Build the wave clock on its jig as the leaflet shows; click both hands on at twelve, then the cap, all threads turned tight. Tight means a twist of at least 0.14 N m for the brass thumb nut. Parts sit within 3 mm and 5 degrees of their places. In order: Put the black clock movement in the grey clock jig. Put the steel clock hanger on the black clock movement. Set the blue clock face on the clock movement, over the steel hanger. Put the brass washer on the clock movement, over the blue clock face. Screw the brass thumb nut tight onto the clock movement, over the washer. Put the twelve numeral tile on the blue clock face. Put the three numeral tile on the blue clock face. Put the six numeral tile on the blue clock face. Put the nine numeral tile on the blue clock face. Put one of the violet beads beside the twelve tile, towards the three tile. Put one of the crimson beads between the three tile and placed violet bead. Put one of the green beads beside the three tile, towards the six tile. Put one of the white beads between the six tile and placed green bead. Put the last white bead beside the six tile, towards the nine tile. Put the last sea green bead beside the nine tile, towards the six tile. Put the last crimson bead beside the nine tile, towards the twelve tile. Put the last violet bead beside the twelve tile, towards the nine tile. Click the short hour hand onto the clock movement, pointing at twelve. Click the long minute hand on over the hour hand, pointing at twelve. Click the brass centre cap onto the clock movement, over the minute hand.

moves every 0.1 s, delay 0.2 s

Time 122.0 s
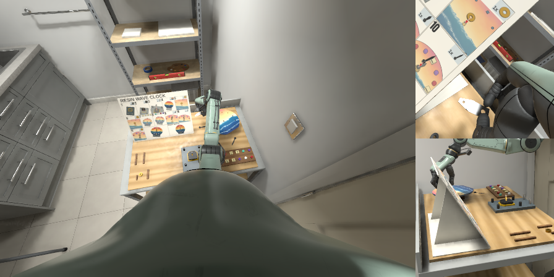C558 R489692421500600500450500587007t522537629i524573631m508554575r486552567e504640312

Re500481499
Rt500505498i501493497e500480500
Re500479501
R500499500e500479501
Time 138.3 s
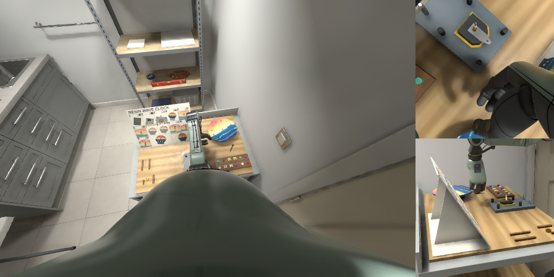C558 R502718380571568519435574483023t520535648i531578650m508578649r487548579e492652294

R505501504503482496500
R505501504503482496500
R506500504503482495500
R506501504503483496500
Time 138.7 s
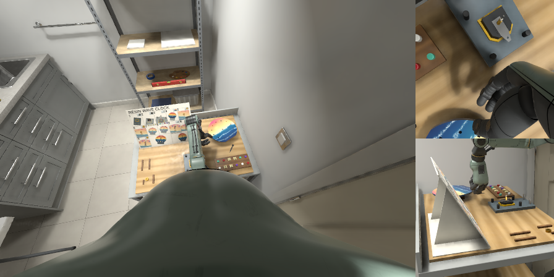C558 R504718383567562540446578468023t520535648i531578650m508578649r487548579e493655289

R505509503502487497500
R503514502502492498500
R501511501501496499500
hold
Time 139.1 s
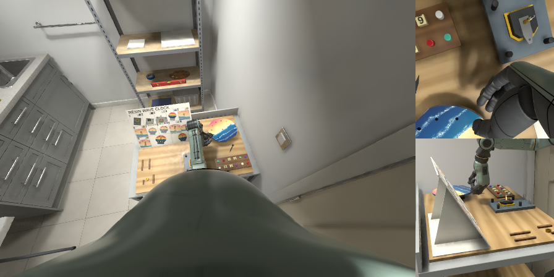C558 R506720386558557558460582460023t520535648i531578650m508578649r487548579e494658283

hold
hold
R501510500
R503520502
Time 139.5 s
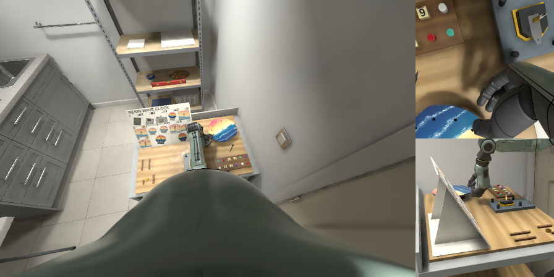C558 R506722386556556561462583459023t520535648i531578650m508578649r487548579e494659282

R506518507
R509511511
R512505513
R512501513
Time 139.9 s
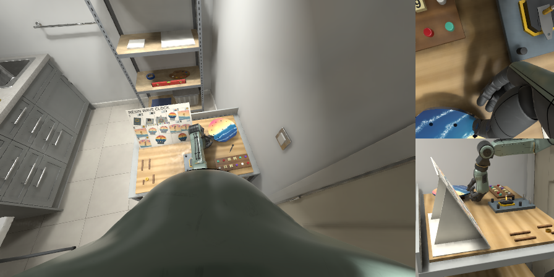C558 R508729388557556561462583459023t520535648i531578650m508578649r487548579e494658285

R512500513
R512500512
R507500507
hold
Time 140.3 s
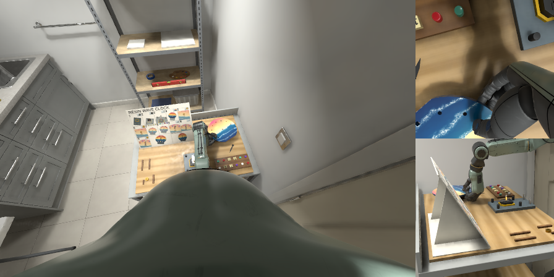C558 R513730394557556561462583459023t520535648i531578650m508578649r487548579e496655291

hold
hold
R500500500
Rt500502500i500497500m500498500
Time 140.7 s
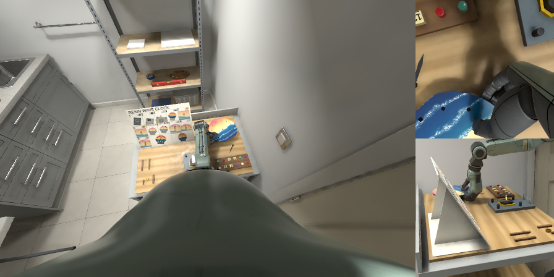C558 R514730395556556561462583459023t520535648i531578650m508578649r487548579e496654293

Rt500504500i500496500m500496500
Ri500496500
Rt500503500i500495500m500496500
Rt500503500i500496500m500496500
Ri500495500
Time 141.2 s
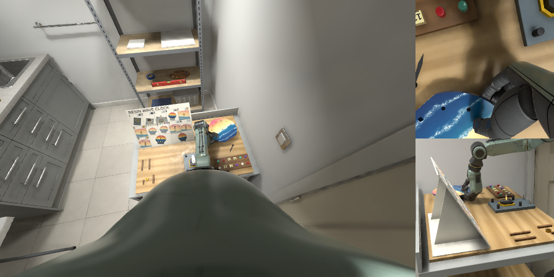C558 R514730395556556561462583459017t520538648i531574650m508575649r487548579e496654293

Rt500503501i500501500m500496501
Rt499503501m500496501
Rt500498500m500495500
Rt500506498i499495499m500497498
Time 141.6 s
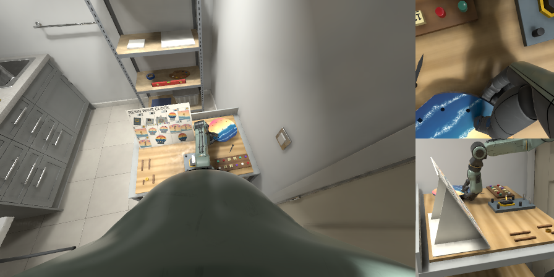C558 R514730395556556561462583459011t520540649i531571650m508571650r487548579e496654293

Rt502518493i499488497m499492495r500500497
Rt503529489i498484495m499488493r500500496
Rt503530488i498485495m499487493
Rm499486493r500500497
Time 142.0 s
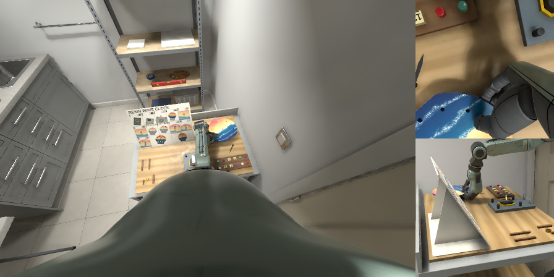C558 R515730395557556561462583459008t520542648i530570650m508569650r487548579e496654293

Rr500500497
Rr500500497
R500500500499499501500i497486494r500501497
Rr500501497
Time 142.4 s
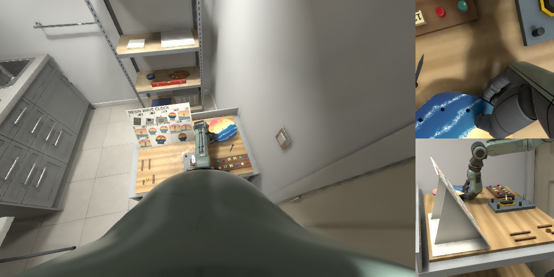C558 R515730395557555561462583460005t520544648i531569650m508568649r487548574e496654293

hold
R499498500t504529488i497486495r500501497
R499494500500500500500
R499492500503500497500
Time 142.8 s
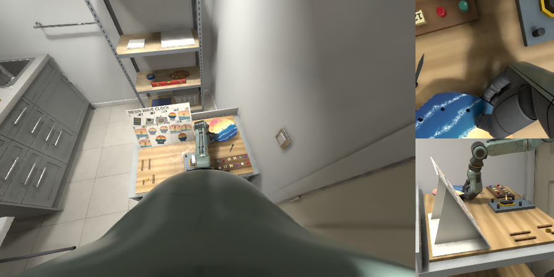C558 R515730395556555561462583460005t520544648i531568649m508568649r487549570e496654292

R499492499507500493500r500502499
R499492499510500490500
R498491498512500489500
R498490499514500488500
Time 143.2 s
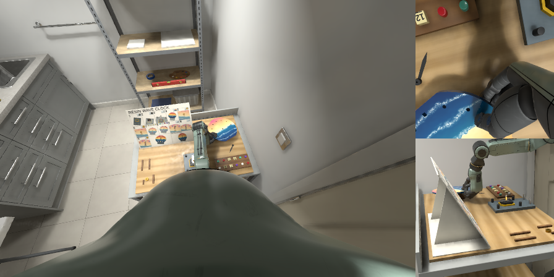C558 R514727395559548564467588465003t520545648i530568649m508567649r487551568e495656289

R499491499514500487500t502528488m500490495
R499489499513499488500
R499486500512499490500
R499484499508500493500
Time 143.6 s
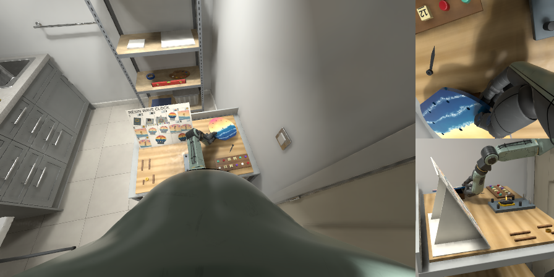C558 R514722395566523571484597483002t521545648i530567649m508565648r487552568e493659281

R499483499504500496500t502529487m499492497
R493485494502501498500
R484489484501504499500
R476493477501505499500
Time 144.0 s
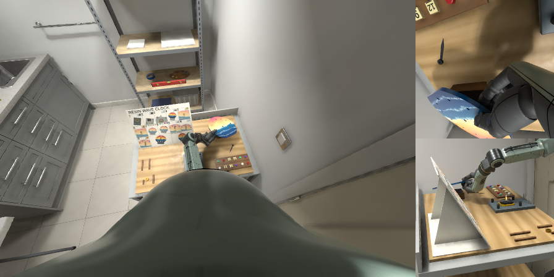C558 R514715395567508573494600494002t520544648i530566649m508565647r487552568e492661276

R472496474502506498500
R471499473502506498500
R471500473501506499500
R471500473501507499500
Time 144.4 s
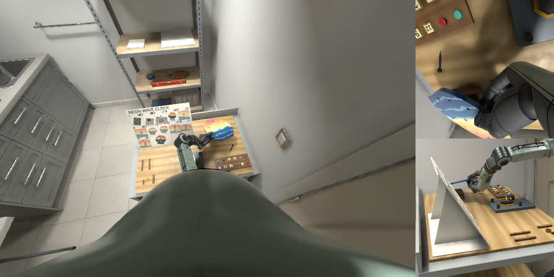C558 R505711386572507569495600496002t520544648i530566649m508565647r487552568e490662272

R471500473501507498500
R471500473501506498500
R471500473501506499500
R471500473501507499500
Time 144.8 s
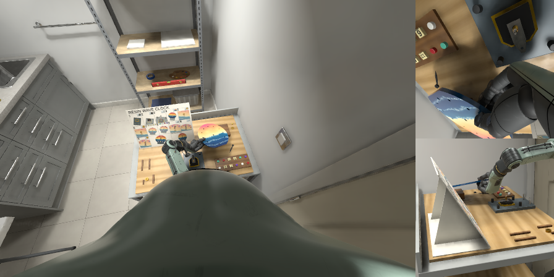C558 R492711373579505562496600497002t520544648i530566649m508565647r487552568e486662269

R471500473501507498500
R471500473501507498500
R471500473501506499500
R471500473501506499500t502530487i499490496m499493498
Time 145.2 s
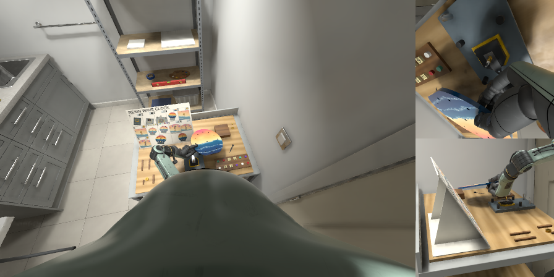C558 R479711361584503554497600498002t520544648i530566649m508565647r487552568e481661268

R471500473501507499500
R471500473500507499500
R471500473500507498500
R475503475501506498500
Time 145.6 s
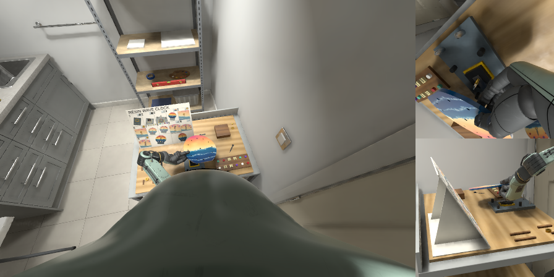C558 R466711348589502546498600500002t520544648i530566649m508566648r487552568e474660269

R480508481501505499500
R488509488
R495504495
hold
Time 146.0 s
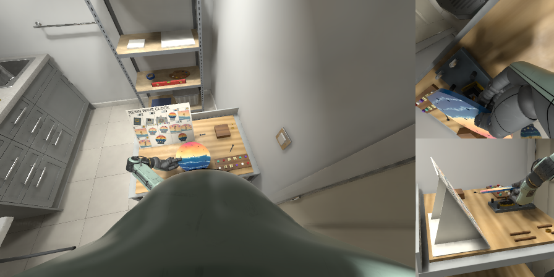C558 R455713338592500539500600500002t520544648i531566649m508566648r487552568e466657270

hold
R502504501500501499500
R503509501
R502510501
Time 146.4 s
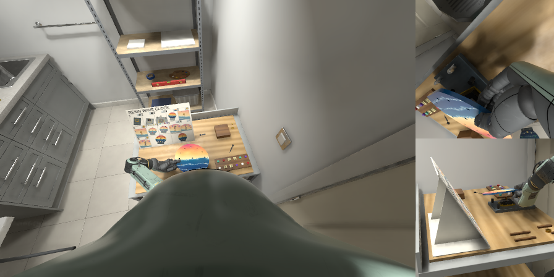C558 R454714336592501538499600500002t520544648i531566649m508566648r487552568e464656270

R501509501
R501508500
R501508499
R500508499500500500500
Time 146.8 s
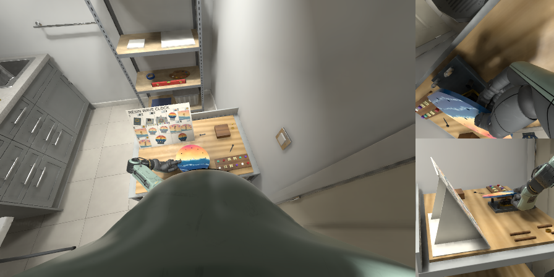C558 R455719337593500537500600500002t520544648i531566649m508566648r487552568e463655272

R499507500500500501500
R499505501498500505500
R500504500496500509500
R500505499495500512500
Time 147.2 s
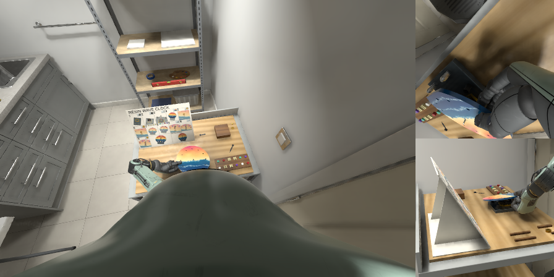C558 R455722337593501537499600500002t520544648i531566649m508566648r487552568e461654273

R501505499494500514500
R501505500494500515500
R500505500494500515500i497487495m499490495
R501505500494500516500
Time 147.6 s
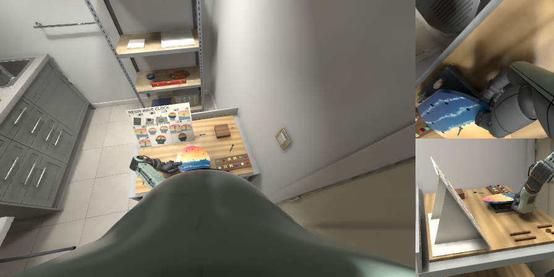C558 R454725337591521536481598492002t520546648i531567649m508567649r487552568e469658270

R501504500494500516500
R501502500494500514500t502525488i497484493m500487493
R501501500495500511500
R500501500497500507500
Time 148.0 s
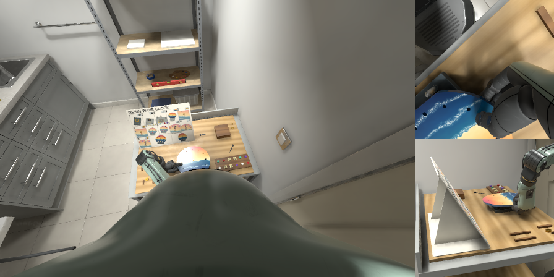C558 R454729337583545533458589484002t519548647i531570650m507570650r487552568e477661267

Rt502524489
hold
hold
Rt501512496i499491497m499493497
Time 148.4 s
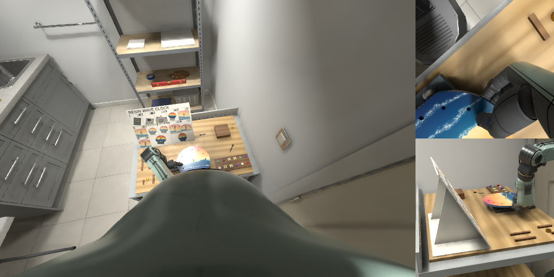C558 R454729337577555532449584480003t520548646i531570650m509570650r487552568e480662266

Rt500501500i500500501m500500501
Rt500499500i500501500m500501500
hold
Rt500500499i499499499m500501499
Rt500500499i500500499
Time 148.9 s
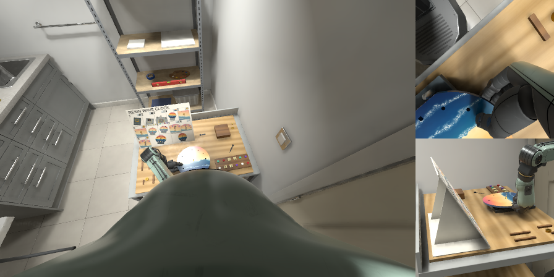C558 R454729337577555531449584480007t519546647i531573651m509571652r487552568e480662266

Rt500495500i500504499m500505499r500500501
Rt500490501i500506499m500508498r500498505
R500500500t500489502r500497508
Rt500494502i500502501m499502500r500497508
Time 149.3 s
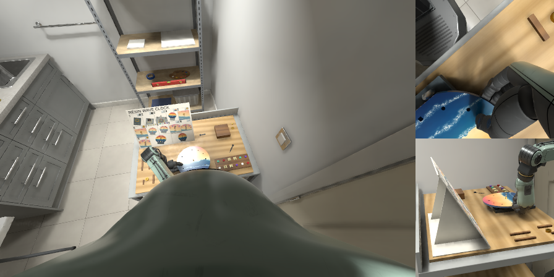C558 R454729337577556531448583480010t519544646i531574650m509573651r487552568e480662266

Rr500499506
Rr500499504
Ri500499500m500499500
hold
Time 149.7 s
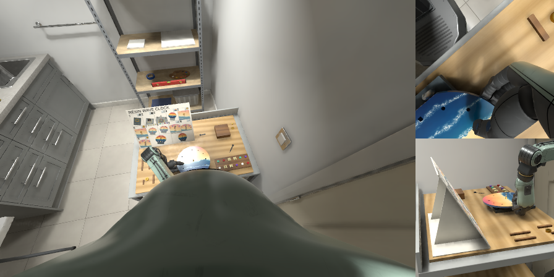C558 R454730337577556531448583480025t519535648i531579650m508579650r487549577e480662266

R497500499r500500501
R492499497
R487499494
R483499493
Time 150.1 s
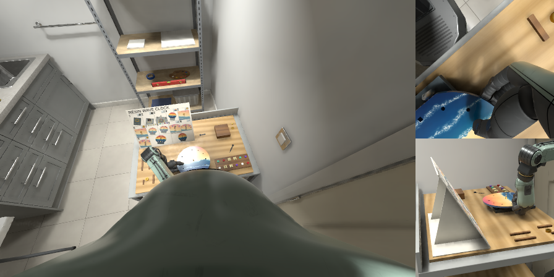C558 R454730336577556531448583480024t519535649i531578650m508578650r487548579e480662266

R482496493
R482491492
R486484494
R491476497
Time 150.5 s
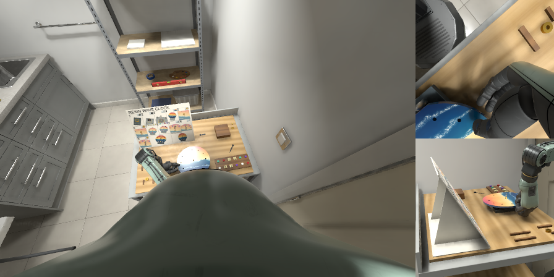C558 R447729334577556531448583480024t519535649i531578650m508578650r487548580e477661267

R496479498
R499490499
hold
hold
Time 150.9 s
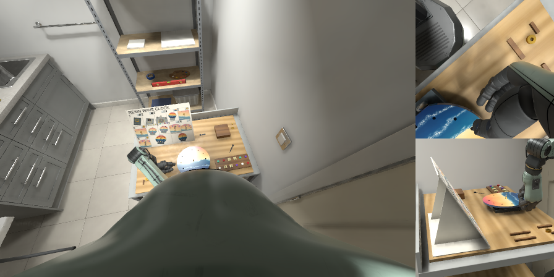C558 R442720332577556531448583480024t519535649i531578650m508578650r487548580e475661267

hold
Rt518506500i501515501m500506502r500500501
Rt546526491i503545497m501534506r500499518
Rt559549473i503570484m500573496r496530556
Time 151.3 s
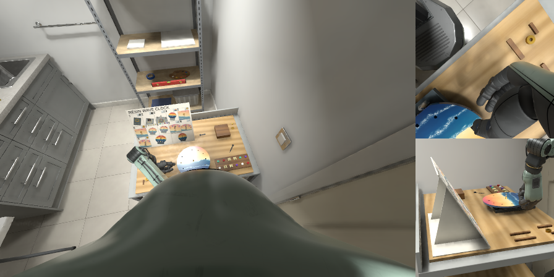C558 R442720332577556531448583480024t519535649i531578650m508578650r487548580e475661267

Rt544565455i502575467m498587478r492591556
Rt506568447i500544475m497571466r492617523
Rt488547462i500520485m497542471r495598481
Rt489520483i500508492m497526484r499537482
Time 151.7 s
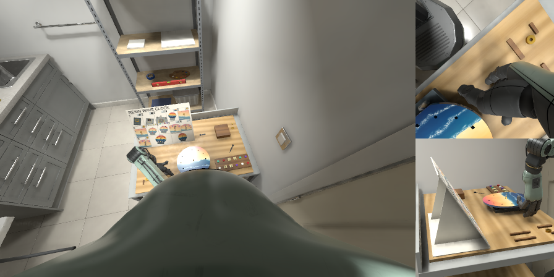C558 R442720332577556531448583480046t581578626i534646637m508641651r483575636e475661267

Rt497500500i496493507m498514491r500508493
Rt498482512i489457527m497471505r501471518
Rt488466517i489414532m499418485r504419515
Rt473452512i494407518m500405452r507389476
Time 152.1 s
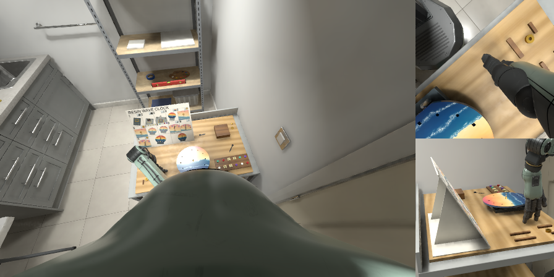C558 R442718332577556531447583480017t573622589i533666622m508651646r478666624e474661267

Rt461447499i499431501m502434445r507413444
Rt470464493r504461443
Rt481479492i500491498m501496488
Rt492495495i500497499m500499493r501500491
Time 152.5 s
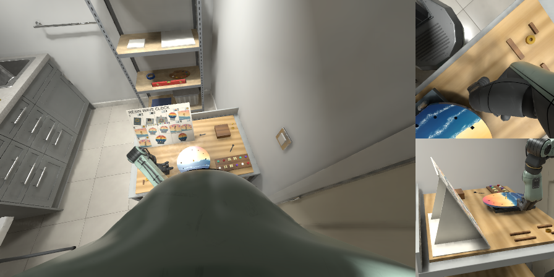C558 R442720332577556531448583480000t548575605i523569652m507556606r485554610e475661266

R501500502t497497497m500500494r500500497
R508500508499504502500t498499499
R516499514499509503500t499498499i500498499r500500499
R524499522499513505500t499499499i501497499
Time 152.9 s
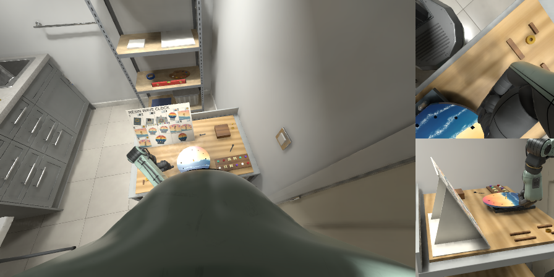C558 R443720332577556531448583480000t529555598i523559649m508553591r487548581e475661267

R530499527498515506500i501497499
R533499530498516506500
R533499531499517506500i500499500
R533499530500517507500
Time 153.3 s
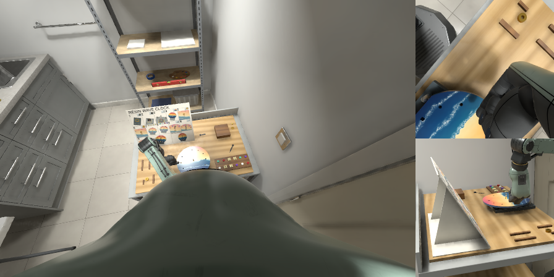C558 R452720340577562515439579488000t527553597i524556648m508553590r487548580e478660272

R534499529501517507500
R534498529501517506500i499502501
R534499530501517506500
R534499530502517506500
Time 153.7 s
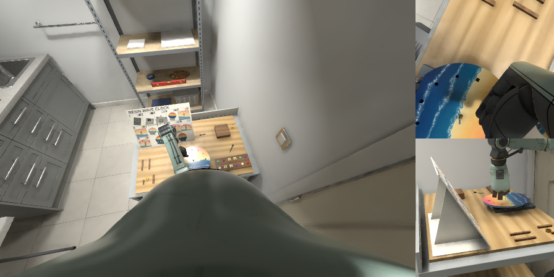C558 R465720351572569497431572502000t527553596i524555648m508553590r487548580e483658281

R534499529503517506500
R534499529503517506500
R535499529503517506500
R535499528504517506500
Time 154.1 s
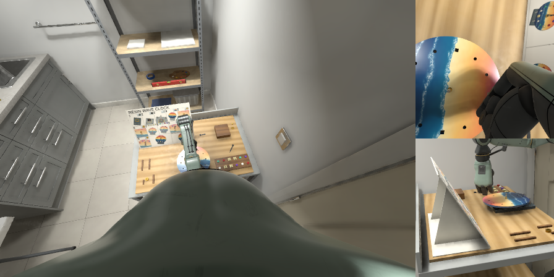C558 R482719365560577478428564526000t527553596i523557649m508553590r487548580e490654291

R534499528505517506500
R534499529505517505500
R535499528505517505500
R534499527505516504500
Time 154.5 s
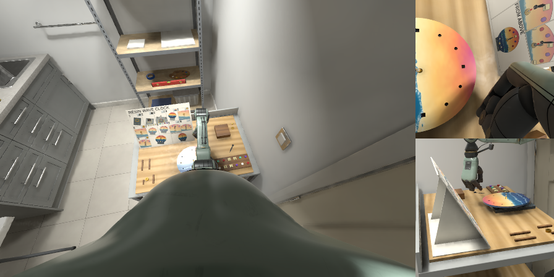C558 R497719378545583467432556548000t527553596i523557649m508553590r487548580e498649300

R532499525505515504500
R525499520505513503500
R518500515504509502500
R509500508502504501500
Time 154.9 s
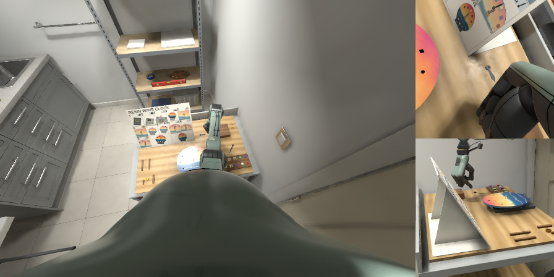C558 R511719390530588463444548568000t527553596i523557649m508553590r487548580e507643309

hold
hold
hold
hold
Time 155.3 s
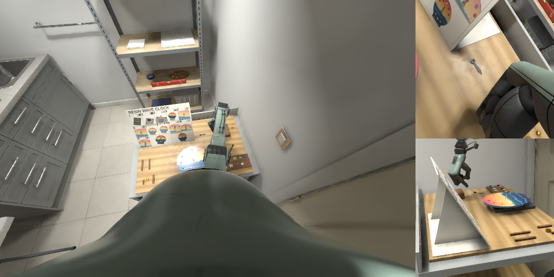C558 R516719394525590463449544574000t527553596i523557649m508553590r487548580e510640311

R500499500
hold
hold
Re500508498
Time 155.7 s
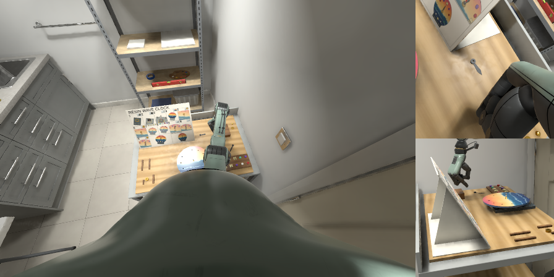C558 R516719394525590463449544574000t527553596i523557649m508553590r487548580e509640311

Re499513498
Re500514498
Re500514499
Re500516499
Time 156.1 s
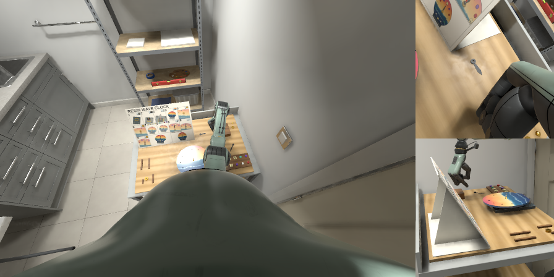C558 R516716394525590464449544574000t527553596i523557649m508553590r487548580e509640311

R500499500e500517499
Re500518500
Re500518500
Re500519501
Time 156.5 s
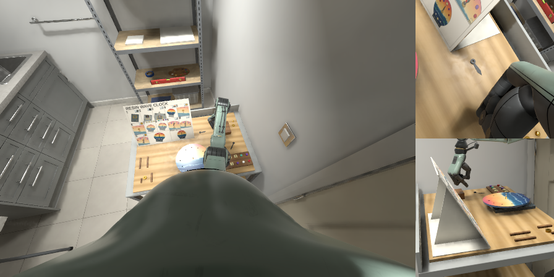C558 R516709394525590464449544574000t527553596i523557649m508553590r487548580e509640310

Re500520501
Re500520502
Re500519502
Re500518503
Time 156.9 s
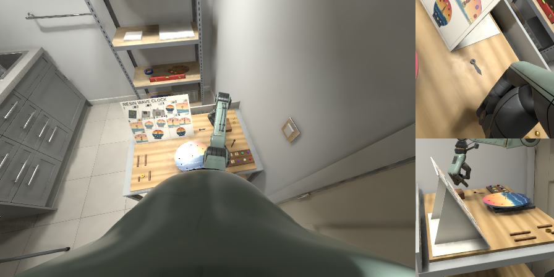C558 R516700394525590464449544574000t527553596i523557649m508553590r487548580e509640310

Re500518503
Re500518504
Re500517504
Re500515504
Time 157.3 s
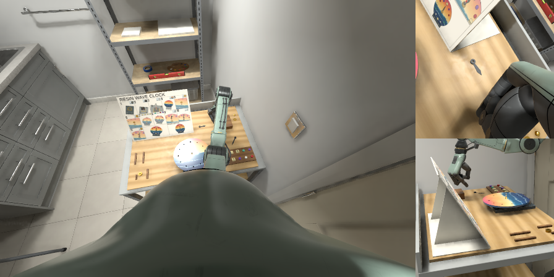C558 R516690394525590464449544574000t527553596i523557649m508553590r487548580e509639311

R500500500e500514504
Re500513504
Re500511503
Re500510503
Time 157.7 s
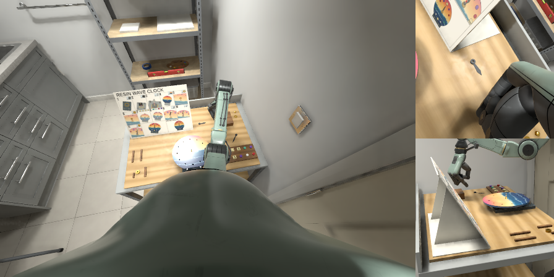C558 R516681394525590464449544574000t527553596i523557649m508553590r487548580e510638313

R500501500e500509503
Re500507502
hold
Re500503501
